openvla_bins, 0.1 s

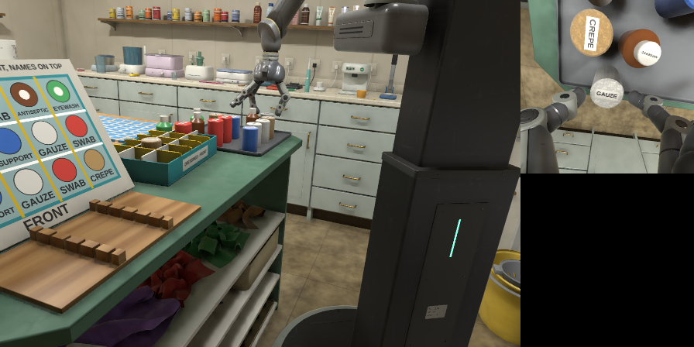R 27 -239 1360, -5 94 32, -97 -13 22, 57, tips 0 -41 176, 30 125 157, 0 39 178, -30 125 157. Base. Camera 1109, 5 -94 -33

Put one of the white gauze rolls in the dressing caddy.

128 129 128 128 128 128 95 128 128 128 128 128 128 128 128 128 128 128 128 128 128 128
